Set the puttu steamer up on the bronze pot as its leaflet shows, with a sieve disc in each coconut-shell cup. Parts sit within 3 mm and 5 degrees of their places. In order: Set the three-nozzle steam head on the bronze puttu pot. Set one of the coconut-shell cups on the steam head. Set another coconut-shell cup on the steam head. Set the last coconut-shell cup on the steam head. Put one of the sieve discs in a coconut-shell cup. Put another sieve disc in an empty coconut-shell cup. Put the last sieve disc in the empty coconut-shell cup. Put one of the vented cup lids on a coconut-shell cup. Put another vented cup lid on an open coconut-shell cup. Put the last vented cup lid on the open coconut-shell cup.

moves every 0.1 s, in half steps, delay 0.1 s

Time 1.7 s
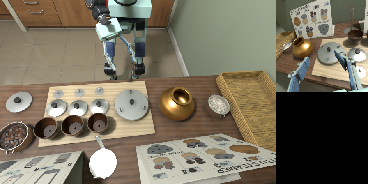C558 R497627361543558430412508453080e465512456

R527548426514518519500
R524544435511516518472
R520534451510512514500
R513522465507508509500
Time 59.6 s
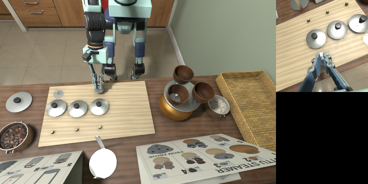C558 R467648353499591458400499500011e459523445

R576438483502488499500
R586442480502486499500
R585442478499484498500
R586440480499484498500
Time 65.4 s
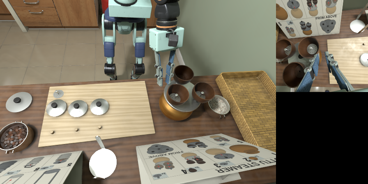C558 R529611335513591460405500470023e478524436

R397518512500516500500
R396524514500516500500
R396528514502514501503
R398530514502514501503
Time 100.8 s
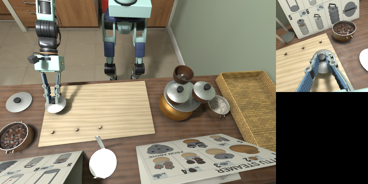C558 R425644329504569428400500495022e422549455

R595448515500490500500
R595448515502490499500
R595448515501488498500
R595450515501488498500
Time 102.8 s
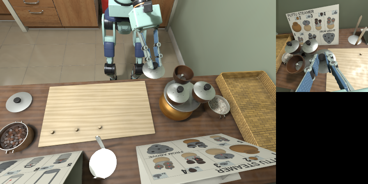C558 R530601347531569435410500457022e469510458

R595500515500492500500
R583498514500492500500
R557498509499494498500
R535500507499496498500
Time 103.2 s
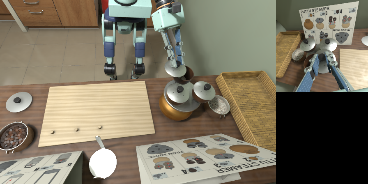C558 R550600350535570437412500452022e479509455

R518500503
hold
hold
hold
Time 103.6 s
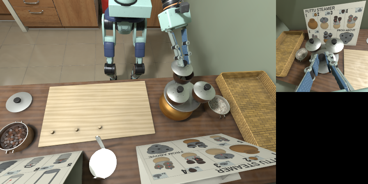C558 R553601351536569437413501451022e480509455

R514512504
R525526508
R529534508
R521534509e561494504
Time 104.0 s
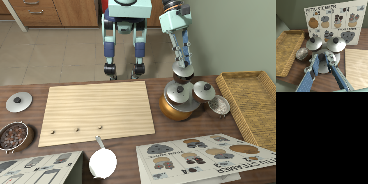C558 R556604352536569438413501451022e486509454

R509528504e556496507
R504518501498498501500e539498506
R501510502e519500503
R498504501e507500502
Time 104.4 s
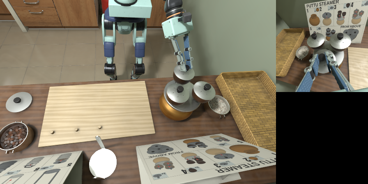C558 R558610353537569438414500450022e495508455

R498502501501502502500
hold
hold
R500500500500500500520
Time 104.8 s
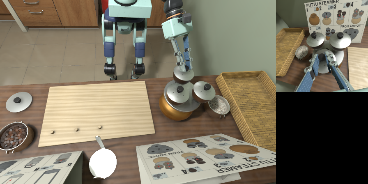C558 R558610353536569437413500450022e495508455

hold
R500500500
hold
R500498500
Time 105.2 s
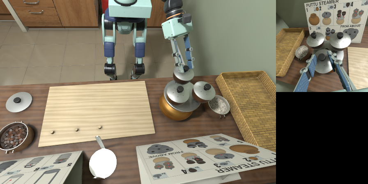C558 R558610353536569437413500450042e495508455

R500484500
R500468500
R501454504
R510448512
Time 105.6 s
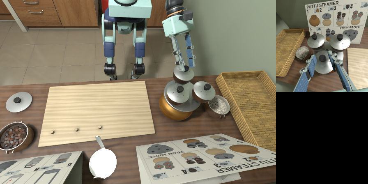C558 R558605353536569437413500451042e488508456

R525450528
R539456545
R549460557
R553464562500500500509
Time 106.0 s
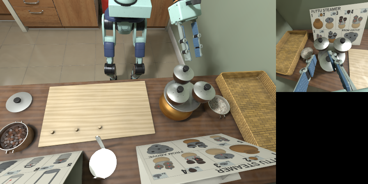C558 R565595360536569437413500450042e488505463

R549470557
R542476546502498499528
R530482533
R519488522
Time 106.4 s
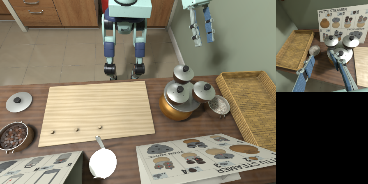C558 R574588372536569438413500450067e492502470

R511494511500500500500
hold
hold
hold
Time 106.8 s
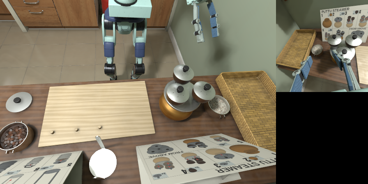C558 R576587374536569438413500450071e492501471

hold
hold
hold
hold
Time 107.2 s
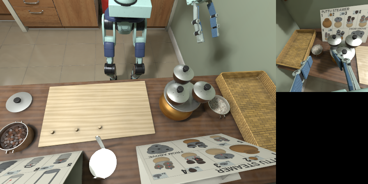C558 R576587374536569438413500450071e492502471

hold
hold
hold
hold
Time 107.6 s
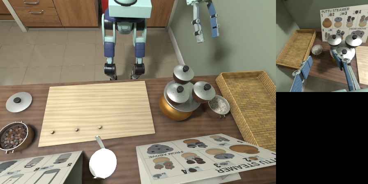C558 R576587374536569438413500450071e492502471

done
